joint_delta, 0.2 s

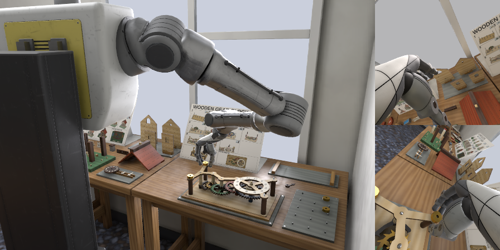R joints 29 55 -58 108 64 -43 -18, 537 -211 90, -1 -2 -100, 39 92 -2, 29, tips 15 28 134, 25 73 135, 6 73 135, -11 44 71. L joints 80 66 -88 123 47 -66 88, 650 201 370, 0 0 -100, -100 0 0, 104, tips 9 10 133, 25 -112 135, 6 -113 135, -11 -113 131. Torso joints 911. Base. Camera -565 -525 607, 90 32 -29, 33 -94 -2

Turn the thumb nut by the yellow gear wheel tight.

R604489459408789404100501t500500500m500500500r500500500 L500501500502500500500500 B500500500
